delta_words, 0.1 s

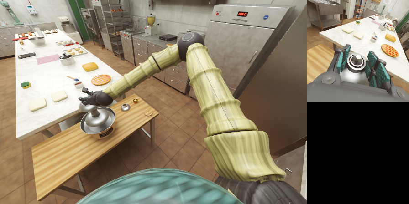R -442 487 543, -79 41 45, 49 0 87, 50. Camera 863, 0 69 72, 100 0 0

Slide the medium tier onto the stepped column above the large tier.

R down 15 near 1 tipaway 0 close 10
